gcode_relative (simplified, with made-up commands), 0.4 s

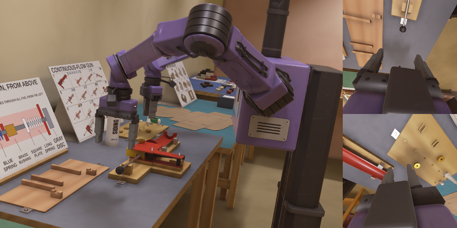R 449 -378 103, 0 0 -100, 60 -80 -1, 38. L 460 210 145, -1 -1 -100, -98 19 0, 87. Base. Camera 228 1367 492, 7 -98 -21, -99 -10 12

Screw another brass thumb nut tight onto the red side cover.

T1 G91 G1 X4.0 Y-51.4 Z-25.2 A0.0 B-0.5 C14.3 S38.3
